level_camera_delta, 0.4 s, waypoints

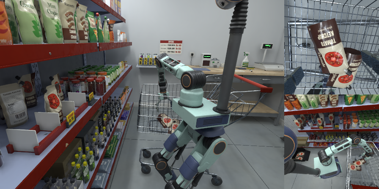R 240 651 1457, 15 99 -8, 94 -12 32, 138. Base. Camera 1317, 1 32 95, 100 -2 0

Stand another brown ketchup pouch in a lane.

R495565478519496482500 B500500500
